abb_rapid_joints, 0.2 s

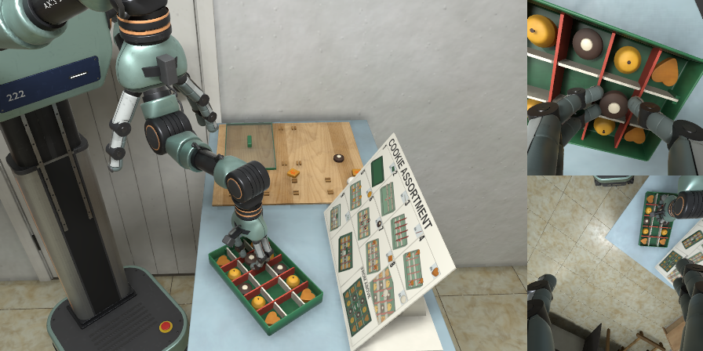R joints 108 -21 9 7 -116 -67, 624 -11 1379, 0 0 -100, 0 100 0, 126, tips 0 -75 146, 12 74 147, -12 74 147. L joints 23 -5 79 -4 -102 10, 538 205 896, 0 0 -100, -99 -15 0, 27, tips 0 23 145, 12 -21 147, -12 -23 147. Torso joints 830. Base. Camera 1111 -264 1741, -58 52 -63, 67 74 0
T_ROB_R: MoveAbsJ [108.3,-20.8,9.5,7.1,-116.4,-67.0], vmax, fine, tool0;
T_ROB_R: g_MoveTo 126.1;
T_ROB_R: Set_thumb [0.0,-74.9,145.6];
T_ROB_R: Set_index [11.5,73.7,146.7];
T_ROB_R: Set_middle [-11.5,73.7,146.7];
T_ROB_L: MoveAbsJ [22.6,-4.6,79.4,-4.2,-102.0,9.6], vmax, fine, tool0;
T_ROB_L: g_MoveTo 27.1;
T_ROB_L: Set_thumb [0.0,22.7,145.4];
T_ROB_L: Set_index [11.5,-20.6,146.8];
T_ROB_L: Set_middle [-11.5,-22.6,147.0];
Set_torso [829.7];
Set_base [0.0,0.0,0.0];

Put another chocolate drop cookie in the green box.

T_ROB_R: MoveAbsJ [107.8,-20.8,10.3,6.9,-116.8,-67.0], vmax, fine, tool0;
T_ROB_R: Set_index [11.5,73.6,146.8];
T_ROB_R: Set_middle [-11.5,73.6,146.8];
T_ROB_L: MoveAbsJ [22.6,-4.7,79.4,-4.3,-101.9,9.6], vmax, fine, tool0;
T_ROB_L: g_MoveTo 27.9;
T_ROB_L: Set_thumb [0.0,23.7,145.4];
T_ROB_L: Set_index [11.5,-21.6,146.8];
T_ROB_L: Set_middle [-11.5,-23.6,147.0];
Set_base [0.0,0.1,0.0];
